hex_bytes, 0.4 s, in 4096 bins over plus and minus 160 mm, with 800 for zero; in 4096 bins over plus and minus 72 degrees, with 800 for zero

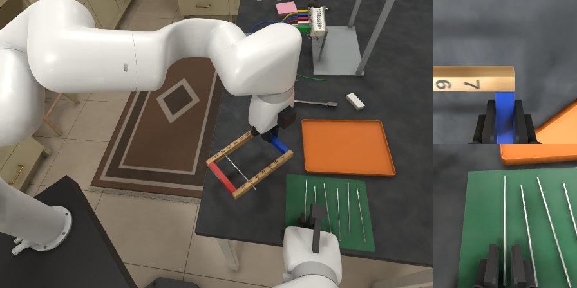R 133 613 164, 16 61 77, 98 0 -21, 11. L 72 553 385, 0 100 0, 81 0 59, 13. Camera 1442, -10 84 54, 99 12 0

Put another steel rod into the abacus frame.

7FF7FE805800800800F187FE801800800800800FFF
